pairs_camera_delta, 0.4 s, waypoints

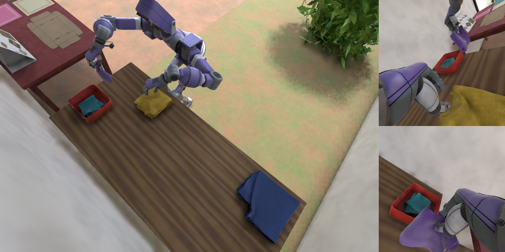R -594 -380 1236, -13 50 85, -73 53 -43, 4, tips 15 32 125, 22 50 126, 4 51 127, -13 49 122. L -242 -222 1217, -26 46 85, 96 1 29, 32, tips 15 -24 124, 21 -70 125, 4 -71 125, -12 -71 122. Base. Camera 1196, 6 -44 -89

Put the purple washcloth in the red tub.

R: position x=+0 y=+1 z=+0 rotation rx=+0.1 ry=+0.0 rz=+0.0 grip=-4 thumb thumb_x=+4 thumb_y=+36 thumb_z=-16 index index_x=-4 index_y=-23 index_z=-12 middle middle_x=+1 middle_y=-14 middle_z=-8 ring ring_x=+0 ring_y=-1 ring_z=-1 | L: position x=+0 y=+1 z=+0 rotation rx=+0.1 ry=+0.1 rz=+0.0 grip=-1 thumb thumb_x=+0 thumb_y=+1 thumb_z=+0 index index_x=+0 index_y=+0 index_z=+0 middle middle_x=+0 middle_y=+0 middle_z=+0 ring ring_x=+0 ring_y=+0 ring_z=+0 | base forward=+100 left=+32 turn_left=+1.0
